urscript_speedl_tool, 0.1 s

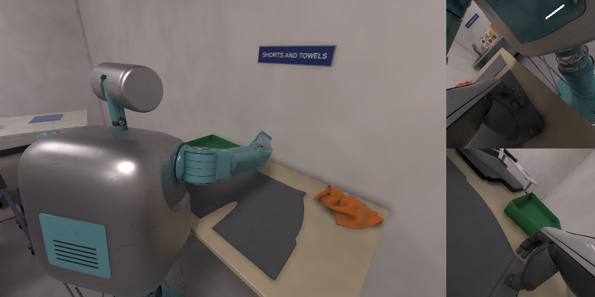R 134 592 1041, 0 100 0, -70 0 71, 46, tips 15 16 125, 21 77 125, 4 77 125. L -242 596 819, 0 100 0, -69 0 72, 46, tips 15 -16 124, 21 -78 126, 4 -77 125. Base. Camera 1438, 1 42 91, 100 -2 0

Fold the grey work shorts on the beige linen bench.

speedl(in_tool([0.000, 0.000, 0.000, 0.00, 0.00, 0.00]), a=5) # right
rq_move(132) # right
set_thumb([0.000, 0.000, 0.000]) # right
set_index([0.000, 0.000, 0.000]) # right
set_middle([0.000, 0.000, 0.000]) # right
speedl(in_tool([0.000, 0.000, 0.010, 0.00, 0.00, 0.00]), a=5) # left
rq_move(132) # left
set_thumb([0.000, 0.000, 0.000]) # left
set_index([0.000, 0.000, 0.000]) # left
set_middle([0.000, 0.000, 0.000]) # left
set_base([0.000, 0.000, 0.00])
